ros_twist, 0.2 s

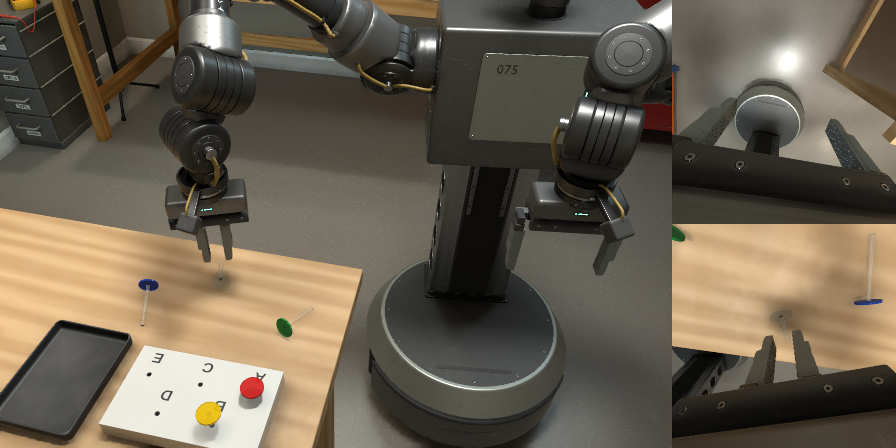R 429 -510 57, -2 -1 -100, 26 -96 0, 22. L 457 -16 107, 0 0 -100, 0 -100 0, 110. Camera 1034 -267 654, -75 -7 -65, -9 100 0

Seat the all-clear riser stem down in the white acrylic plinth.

right_twist: {linear: {x: -0.003, y: -0.001, z: -0.072}, angular: {x: 0.00, y: 0.00, z: 0.00}}
right_gripper: {position: 0.022}
left_twist: {linear: {x: 0.000, y: 0.000, z: 0.000}, angular: {x: 0.00, y: 0.00, z: 0.00}}
left_gripper: {position: 0.110}
